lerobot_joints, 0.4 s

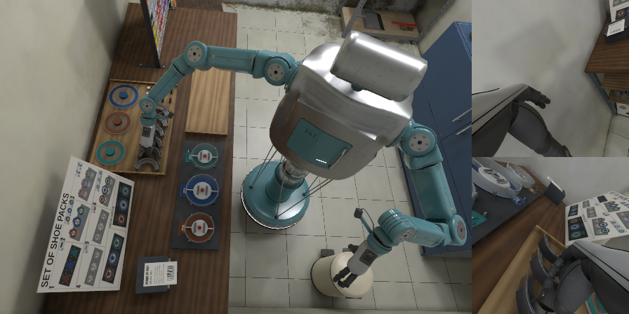R joints 33 78 -68 59 149 -33 -80, 382 -601 24, 0 0 -100, 95 31 0, 0, tips 17 35 106, 19 53 108, 6 44 65. L joints 49 53 -35 129 47 -97 51, 446 251 270, 0 0 -100, -100 0 0, 96, tips 15 12 123, 21 -106 124, 4 -106 125. Torso joints 409. Base. Camera 724 -82 1176, -40 -14 -90, -52 85 9
{"right_j1.pos": 33.4, "right_j2.pos": 77.6, "right_j3.pos": -68.4, "right_j4.pos": 59.1, "right_j5.pos": 149.4, "right_j6.pos": -33.2, "right_j7.pos": -79.8, "right_grip.pos": 0, "right_thumb_x.pos": 17.4, "right_thumb_y.pos": 35.4, "right_thumb_z.pos": 106.0, "right_index_x.pos": 18.9, "right_index_y.pos": 53.2, "right_index_z.pos": 107.7, "right_middle_x.pos": 6.5, "right_middle_y.pos": 43.5, "right_middle_z.pos": 65.3, "left_j1.pos": 48.7, "left_j2.pos": 52.6, "left_j3.pos": -35.0, "left_j4.pos": 129.4, "left_j5.pos": 47.1, "left_j6.pos": -97.1, "left_j7.pos": 51.2, "left_grip.pos": 100, "left_thumb_x.pos": 15.2, "left_thumb_y.pos": 12.0, "left_thumb_z.pos": 123.1, "left_index_x.pos": 21.2, "left_index_y.pos": -105.7, "left_index_z.pos": 124.2, "left_middle_x.pos": 4.1, "left_middle_y.pos": -106.2, "left_middle_z.pos": 125.3, "t1.pos": 409.0, "forward.pos": 0.0, "left.pos": 0.0, "turn_left.pos": 0.0}

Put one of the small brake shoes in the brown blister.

{"right_j1.pos": 42.0, "right_j2.pos": 83.4, "right_j3.pos": -69.1, "right_j4.pos": 72.2, "right_j5.pos": 131.6, "right_j6.pos": -31.9, "right_j7.pos": -58.0, "right_grip.pos": 0, "right_thumb_x.pos": 18.6, "right_thumb_y.pos": 47.0, "right_thumb_z.pos": 99.6, "right_index_x.pos": 21.1, "right_index_y.pos": 42.3, "right_index_z.pos": 100.8, "right_middle_x.pos": 6.5, "right_middle_y.pos": 44.5, "right_middle_z.pos": 62.8, "left_j1.pos": 48.8, "left_j2.pos": 52.5, "left_j3.pos": -35.1, "left_j4.pos": 129.2, "left_j5.pos": 47.1, "left_j6.pos": -97.1, "left_j7.pos": 51.2, "left_grip.pos": 100, "left_thumb_x.pos": 15.2, "left_thumb_y.pos": 12.0, "left_thumb_z.pos": 123.1, "left_index_x.pos": 21.2, "left_index_y.pos": -105.7, "left_index_z.pos": 124.2, "left_middle_x.pos": 4.1, "left_middle_y.pos": -106.2, "left_middle_z.pos": 125.3, "t1.pos": 409.1, "forward.pos": 0.0, "left.pos": -0.1, "turn_left.pos": 0.0}
